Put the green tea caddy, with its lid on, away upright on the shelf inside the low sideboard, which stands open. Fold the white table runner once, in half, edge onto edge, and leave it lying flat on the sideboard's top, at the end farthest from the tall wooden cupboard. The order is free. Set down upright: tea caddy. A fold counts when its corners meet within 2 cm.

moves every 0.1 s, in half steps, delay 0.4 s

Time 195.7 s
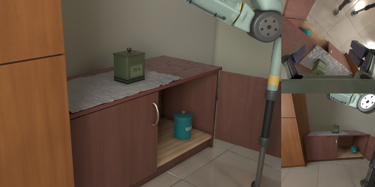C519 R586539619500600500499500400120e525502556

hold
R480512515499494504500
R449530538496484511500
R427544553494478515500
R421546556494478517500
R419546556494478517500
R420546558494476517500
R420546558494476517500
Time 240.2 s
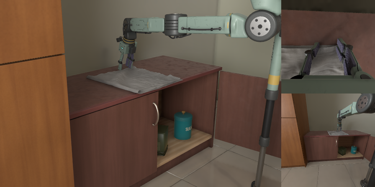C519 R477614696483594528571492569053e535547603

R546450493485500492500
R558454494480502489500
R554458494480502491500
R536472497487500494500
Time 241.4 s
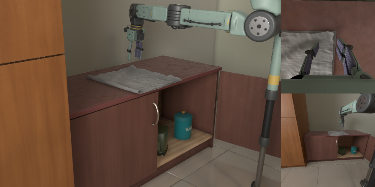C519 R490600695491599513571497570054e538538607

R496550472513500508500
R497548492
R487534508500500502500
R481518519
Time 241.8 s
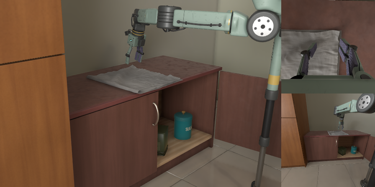C519 R488605688481595524572496570072e525539587

R475506526500500500500
R474500528
R474500528
R474500528
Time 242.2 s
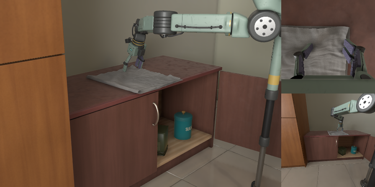C519 R487614685477593530572495570090e523543581

R472500528
R472500528
R474500528
R475494526500500502490
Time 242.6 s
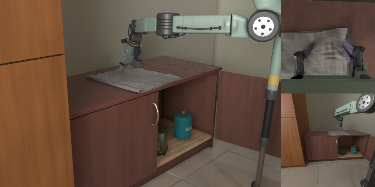C519 R481615691478593530572495570090e526545589

R490472516500500500490
R506450501496500499490
R535444489487500492471
R562450483479500483500
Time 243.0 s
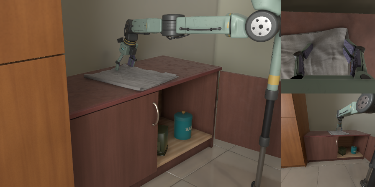C519 R476615697478593530572495570090e533548600

R574456479475500479500
R568458478477502481500
R548474485484502486500
R523488493491500493500
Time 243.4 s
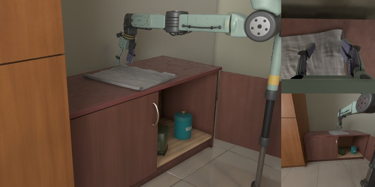C519 R477607698480595526572496570076e536543605

R510498497
hold
hold
hold
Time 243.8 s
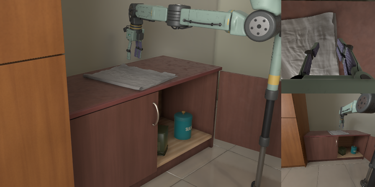C519 R490599694492599512572497569054e539538607

R488502526511500508486
R473506552524498515500
R467506565531498520500
R467506563531498520500
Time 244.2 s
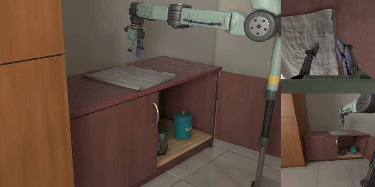C519 R491598694493599510572498570054e539538608

R469504561529498520500
R472504557527498516500
R480502539520498511500
R487500520511498506500
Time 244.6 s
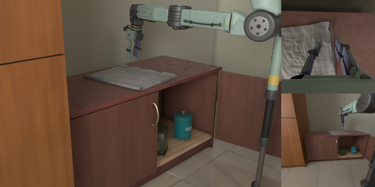C519 R487599702484596523571495570040e539539608

hold
hold
hold
R496518511512500502500
